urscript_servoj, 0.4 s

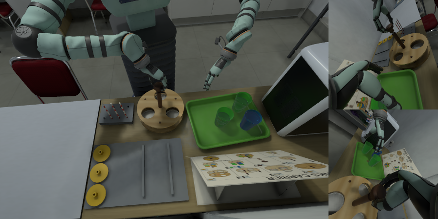R joints 67 49 -83 122 55 -68 81, 391 -45 232, 0 -1 -100, 77 64 0, 35, tips 13 15 105, 20 63 105, 5 62 105. L joints 34 60 -45 107 91 -60 -2, 433 197 203, 0 0 -100, -49 87 0, 81, tips 13 10 103, 18 -89 104, 3 -89 105. Torso joints 343. Base. Camera 829 -149 756, -51 14 -85, 33 94 -4
servoj([1.1714, 0.8477, -1.4452, 2.1347, 0.9537, -1.1840, 1.4103]) # right
rq_move(143) # right
set_thumb([0.013, 0.015, 0.105]) # right
set_index([0.020, 0.063, 0.105]) # right
set_middle([0.005, 0.062, 0.105]) # right
servoj([0.5981, 1.0424, -0.7845, 1.8685, 1.5938, -1.0456, -0.0426]) # left
rq_move(0) # left
set_thumb([0.013, 0.010, 0.103]) # left
set_index([0.018, -0.089, 0.104]) # left
set_middle([0.003, -0.089, 0.105]) # left
set_torso([0.343])
set_base([0.000, 0.000, 0.0000])

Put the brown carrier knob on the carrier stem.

servoj([1.1595, 0.8450, -1.4480, 2.1282, 0.9382, -1.1773, 1.4067]) # right
rq_move(190) # right
set_thumb([0.015, 0.033, 0.101]) # right
set_index([0.019, 0.054, 0.103]) # right
set_middle([0.005, 0.053, 0.102]) # right
set_base([0.000, 0.000, -0.0003])
